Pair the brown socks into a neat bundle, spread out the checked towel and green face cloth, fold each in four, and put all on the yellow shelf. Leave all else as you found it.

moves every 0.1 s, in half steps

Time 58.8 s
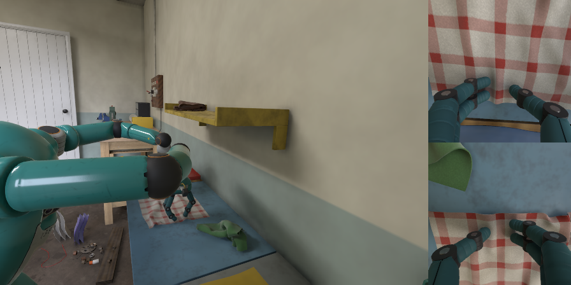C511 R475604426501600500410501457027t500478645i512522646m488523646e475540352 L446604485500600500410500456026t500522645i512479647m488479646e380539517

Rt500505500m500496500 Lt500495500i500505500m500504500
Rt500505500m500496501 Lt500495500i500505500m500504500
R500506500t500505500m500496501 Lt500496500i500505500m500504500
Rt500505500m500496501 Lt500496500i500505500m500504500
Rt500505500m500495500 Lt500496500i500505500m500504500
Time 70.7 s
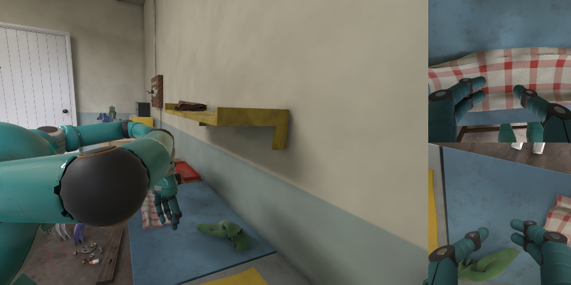C511 R475586385511599505443502582032t500475645i512524647m488524646e471527308 L448596451501600501534501406041t500530646i512472647m488472647e397537507

R519492481504532494500 L515504487496468504500
R509496491502516498500 L506502494498484502500
hold
hold
hold
L490518501500502500500t500495500i500505500m500505500
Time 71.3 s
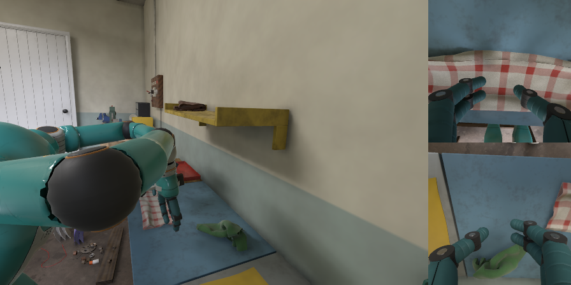C511 R476585383513599506452501588032t500475645i512524647m488524646e469527305 L449596450500600500544500410041t500530646i512472647m488472647e399538505

L482534501500504500500
L484540501500506500500t500495500i500505500m500505500
L492534501t500495500i500505500m500505500
L494524500t500495500i500505500m500505500
L498512500t500495500i500505500m500505500
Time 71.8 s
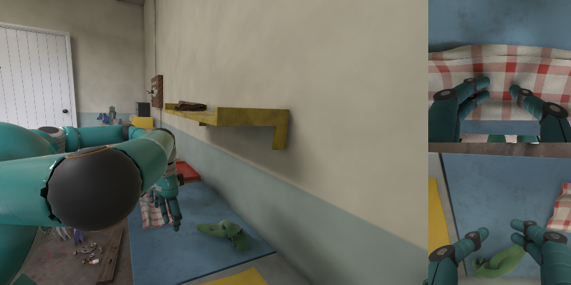C511 R476585383513599506452501588032t500475645i512524647m488524646e469527305 L446604450500600500541500409027t500522646i512478647m488478646e398542506

Lt500495500i500505500m500505500
Lt500495500i500505500m500505500
Lt500495500i500505500m500504500
Lt500495500i500505500m500504500
Lt500495500i500504500m500504500
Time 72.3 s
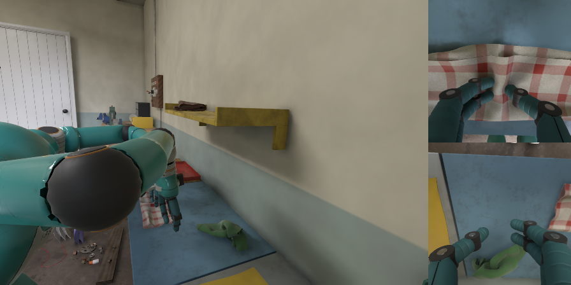C511 R476585383513599506452501588032t500475645i512524647m488524646e469527305 L446604450500600500541500409014t500516646i512485646m488484646e398542507

Lt500495500i500504500m500504500
Lt500495500i500504500m500504500
Lt500495500i500504500m500505500
Lt500499500i500505500
Li500505500m500501500
Li500505500
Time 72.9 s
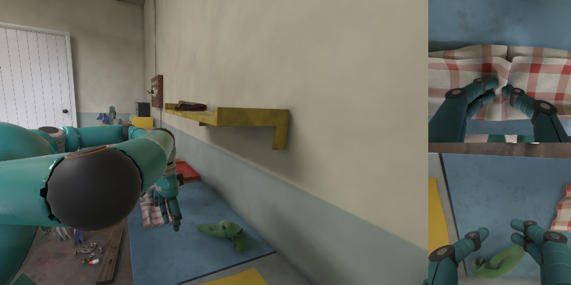C511 R476585383513599506452501588032t500475645i512524647m488524646e469527305 L446604450500600500541500409007t500513646i512491647m488486647e398542507

L500506500t500500499i500506499
L500498500i500506500
L500484500i500506500
L500456498502504496500i500506500e498470500
L498430498505508490500t500495498i500503498m500505498e494456502
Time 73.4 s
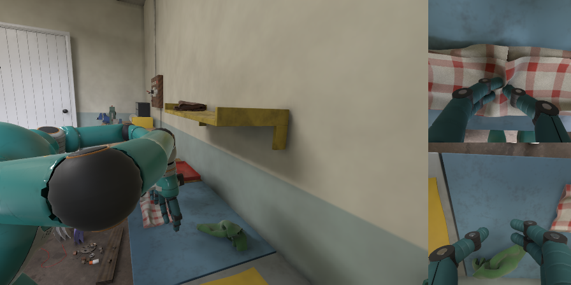C511 R476585383513599506452501588032t500475645i512524647m488524646e469527305 L446600450501600500540500408004t500513645i512497647m488486647e397540506

R500500500 L496406498509514483500t500490496i500506496m500509497e488442503
L496390500514522475500t500486495i500508495m500511496
L496388500520532473500t500488495
L494396498522540475500
L496404498523544480500i500510495m500505498
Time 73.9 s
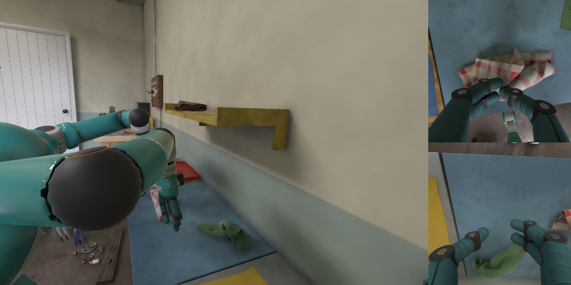C511 R476585383513599506452501588032t500475645i512524647m488524646e469527306 L445572450524597511517507402000t500508644i512497646m488494645e393524507

L496412498525546482500
L498434498521538487500
L498456500515526491500
L500478500508514495500
L500492500
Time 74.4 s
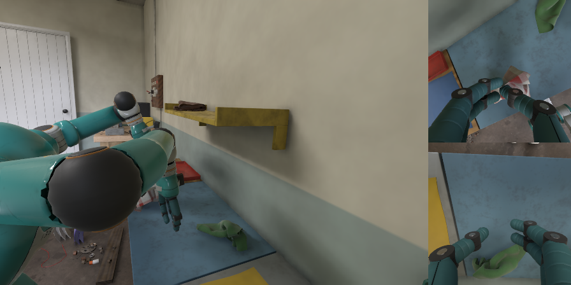C511 R476585383513599506452501588032t500475645i512524647m488524646e469527306 L445556450539590517489523403000t500508644i512497646m488494645e391517506

hold
hold
hold
hold
hold
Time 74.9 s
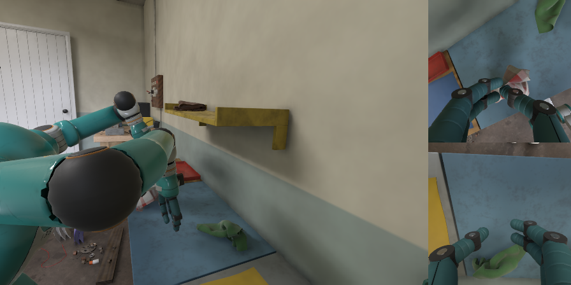C511 R476585383513599506452501588032t500475645i512524647m488524646e469527306 L445556450539590517489523403000t500508644i512497646m488494645e391517506

hold
hold
hold
hold
hold
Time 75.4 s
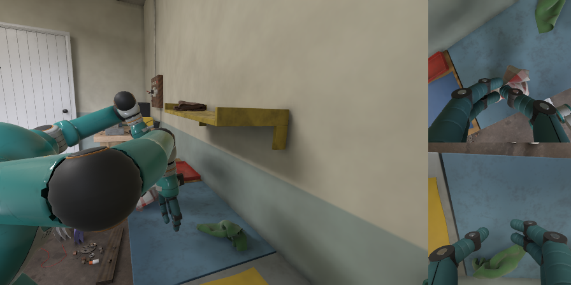C511 R476585383513599506452501588032t500475645i512524647m488524646e469527306 L445556450539591517489523403000t500508644i512497646m488494645e391517506

hold
hold
hold
hold
hold
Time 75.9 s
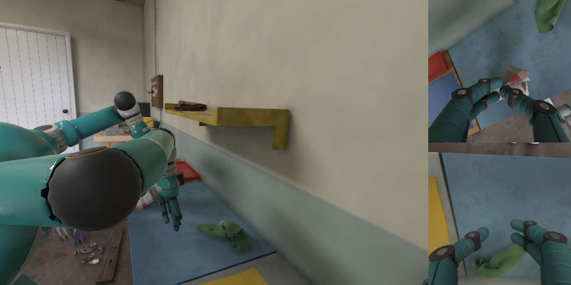C511 R476585383513599506452501588032t500475645i512524647m488524646e469527306 L445556450539591517489523403000t500508644i512497646m488494645e391517506

hold
hold
hold
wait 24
L498480496506510498500
L499454490516520495500e501468486
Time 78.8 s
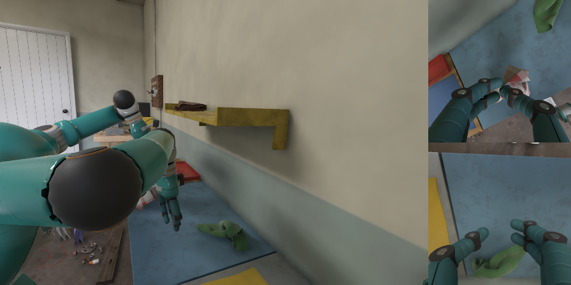C511 R476585383512599506452501588032t500475645i512524647m488524646e469527306 L445553449540590518485526405000t500508644i512497646m488494645e391516505

L497420482527532492500e498442474
L496398476535542490500e488424469
L496386476539548489500e486426463
L498384476539548491500e488440467
L504380476537542492500
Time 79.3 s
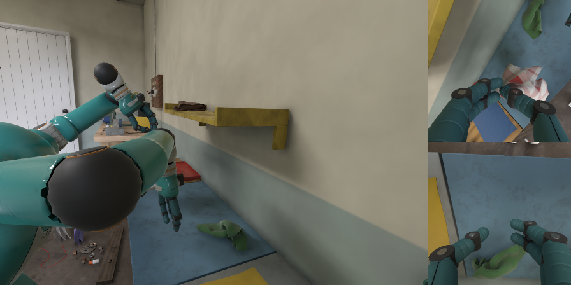C511 R476585383512599506452501588032t500475645i512524647m488524646e469527306 L445525443557578526455556431000t500508644i512497646m488494645e389499497

L510374477537536492500
L513374479536534494500
L515374479534530496500
L521376481532526496500e493450449
L529382484528524494500
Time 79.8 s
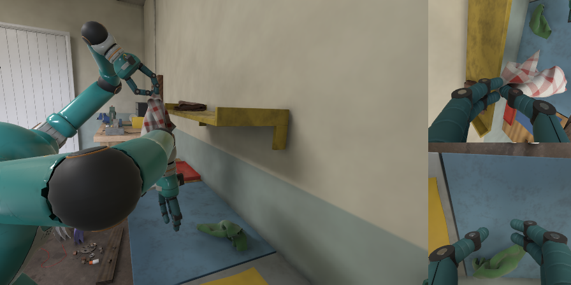C511 R476585383513599506452501588032t500475645i512524647m488524646e469527306 L450490438568567531443574466000t500508644i512497646m488494645e389485484

L547388491521516491500
L564392500513508489500
L578406507509504489500
L589422516507500488500
L600456529505500488500
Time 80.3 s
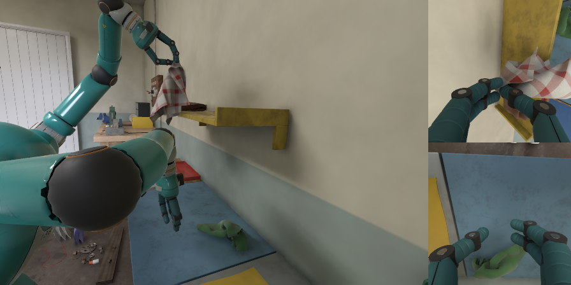C511 R476585383513599506452501588032t500475645i512524647m488524646e469527306 L469465440574558534447582477000t500508644i512497646m488494645e391478469

L611484542505500488500
L619506552505500488500
L621516552503500488500
L615522550503500490500
L601526545503500492500
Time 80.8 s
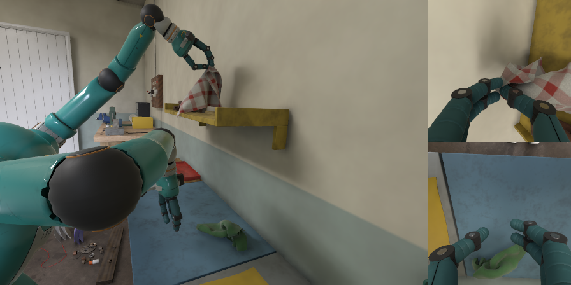C511 R476585383513599506452501588032t500475645i512524647m488524646e469527306 L499467452578551535453586479000t500508644i512497646m488494645e402483461

L576536533
L545546519500500498500
L502554500498500504500
L467556486495500510500
L445558476493502516500
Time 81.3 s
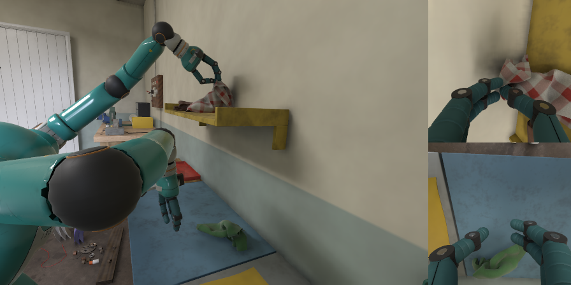C511 R476585383513599506452501588032t500475645i512524647m488524646e469527306 L502480454577554534450584478000t500508644i512497646m488494645e405489465

L440560474491502517500
L440562474491500519500
L442562474491500521500e498516528
L449560477491500519500e498514524
L457558481493500518500e495508522
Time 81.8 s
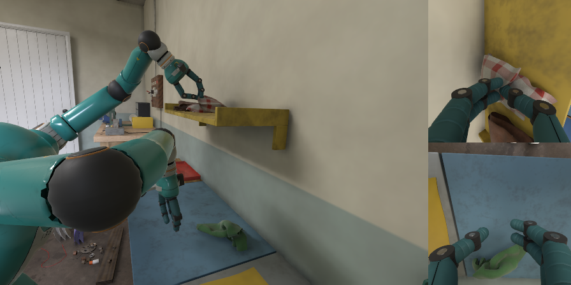C511 R476585383512599506452501588032t500475645i512524647m488524646e469527305 L487496447567569529437573472000t500508644i512497646m488494645e403492476

L461554483495500516500
L465546486495500514500
L473532488495500510500
L482518493496500506500
L492508495498500504500
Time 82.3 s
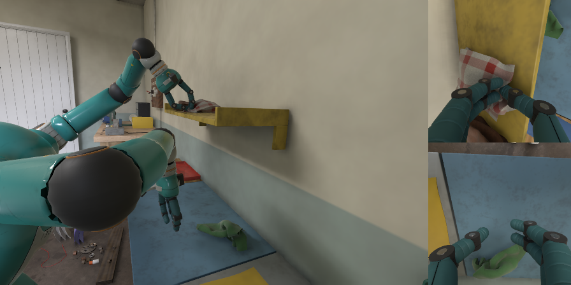C511 R476585383512599506452501588032t500475645i512524647m488524646e469527305 L479506444561575527432566469000t500508644i512497646m488494645e402494480

hold
hold
hold
Rt500503500i500497500m500497500 L500498500
Rt500503499i500497499m500498499 L500496500t500497498i500502498m500499500
Rt500503500i500497500m500497500 L500494500t500510500i500487500m500488501
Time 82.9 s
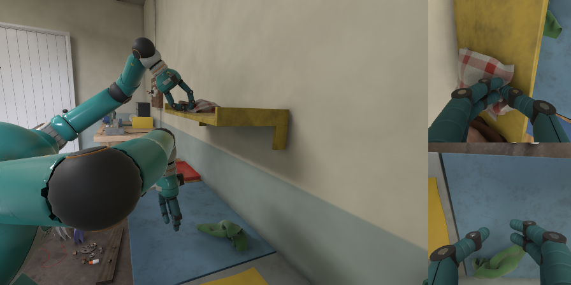C511 R476585383513599506452501588029t500477645i512522647m488523646e469527306 L479505444560575527431566470000t500508644i512497646m488493645e402494480

Rt500504499i500496499m500497499 L500492500t500519501i500477500m500480502
Rt500500501i500499500m500499500 L496484498t500520502i500477501m500481502
Rt500504499i500497499m500497499 L488476495t500513501m500488501
R500500500500500498500t500499501i500501501m500500501 L465464484502500498500t500508501i500493500
L438456472502500494500t500503500i500498500
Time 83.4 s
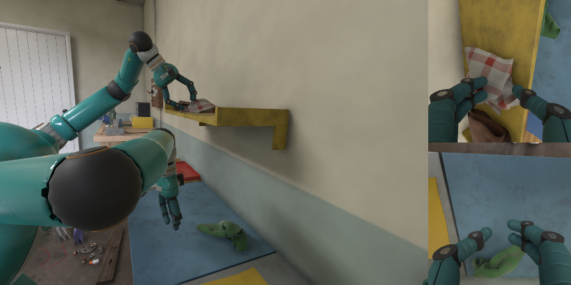C511 R477585383513599506452501588022t500480645i512519646m488520646e469527306 L476500442561575527431566470037t500528645i512473647m488474647e400491478

L414470464503498492500t500501500
Ri500501500 L403496459501496492500t500499500
L407538460496494494500
L418572462494492496500
L442598468492492501500
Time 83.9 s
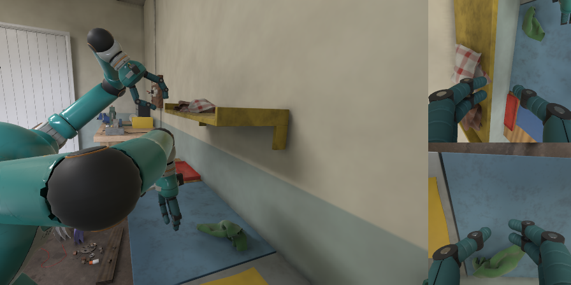C511 R476585383513599506452501588025t500478646i512521647m488521647e469527305 L452503432565570529438571467038t500528645i512473647m488473647e395488482

R500500500500500498500 L464612473490492505500e515524511
L489620479491494509500e526532508
L507624484491496513500
L515632485491496515500
L517630485489496515500
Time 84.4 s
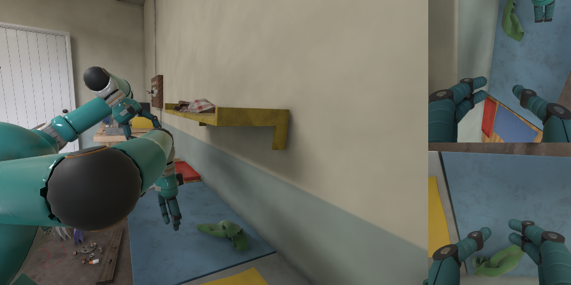C511 R476585383514599506452502588025t500478646i512521647m488521647e469527305 L449536426557578526435563458038t500528645i512473647m488473647e403499483

R500500500500500498500 L525624488489498517500
R504500500502500496500 L539618493489500519500
R524498508505502490500 L558612496488502525500e534568500
R549494517509504485500 L572608499488504531500
R580490527516506475500 L580602501486504533500
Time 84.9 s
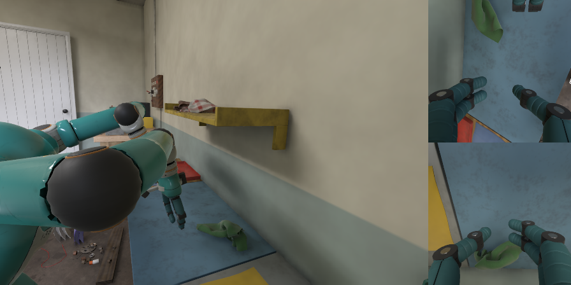C511 R482584385521597509454502589025t500478646i512521647m488521647e469527305 L461568424539590518423543452038t500528645i512473647m488473647e413517483

R604488535518508467500e504504506 L582602504486504533500
R608492539516508471500e509508519 L582590506486504535500
R603496541514508477500e512510527 L582578508483504537500
R601508549507508490500 L574564509484504533500
R602518561500506506500 L560548508486502525500
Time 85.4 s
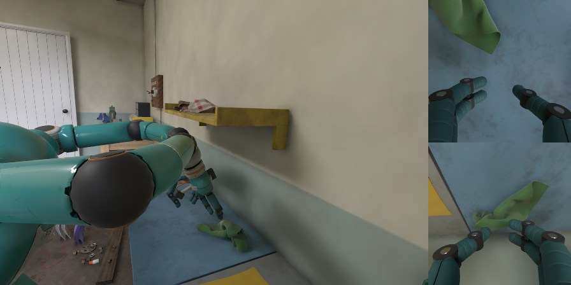C511 R510583396541589518461500592025t500478646i512521647m488521647e473530312 L482591425507600504413508451038t500528645i512473647m488473647e423535473

R588530560493504518500 L538530507491502515500
R567534549490502525500 L518510503
R547536539488502529500 L504500500500500500500
R536534532486502529500 L500498498
R528534528486500529500
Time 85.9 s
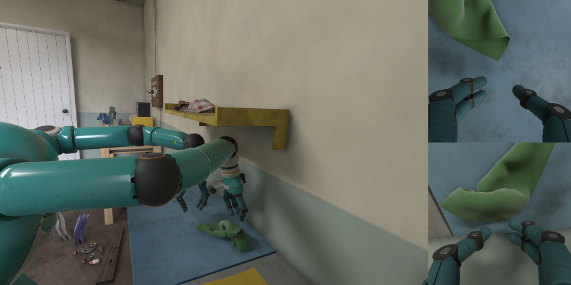C511 R527592408519598508463500593025t500478646i512521647m488521647e477537340 L486595426500600500413500452038t500528645i512473647m488473647e425538467

R517528517488500523500
hold
hold
hold
R500500502
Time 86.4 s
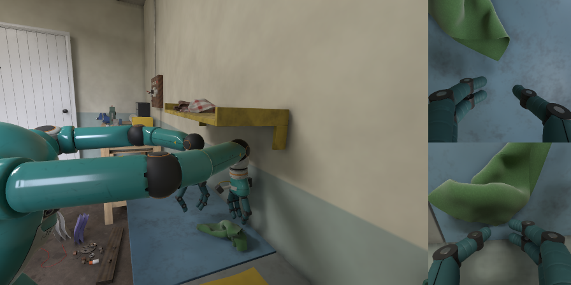C511 R528596410509600503463501593025t500478646i512521647m488521647e476539351 L486595426500600500413500452038t500528645i512473647m488473647e425538467

R500506500
R500516496500500502500
R503526490500500504500
R503532492
R500530494500500502500
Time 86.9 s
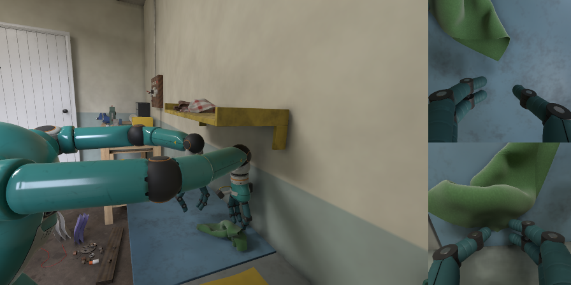C511 R529601409507600503463500593025t500478646i512521647m488521647e476542351 L486595426500600500413500452038t500528645i512473647m488473647e425538467

R500520496
R500510498
hold
hold
hold
Rt500506500i500495500m500495500
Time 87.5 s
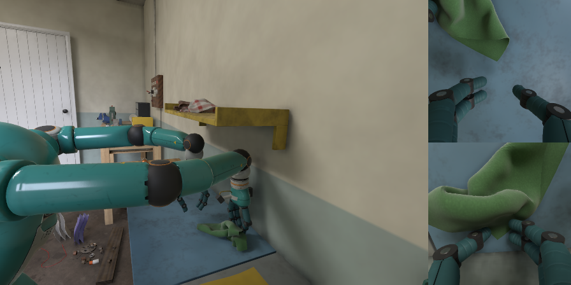C511 R529603408507600503463500593025t500479646i512521647m488521647e476543351 L486595426500600500413500452038t500528645i512473647m488473647e425538467

hold
Ri500495500m500495500
Rt500506500i500494500m500494500
Rt500506500i500494500m500495500
Ri500494500m500494500
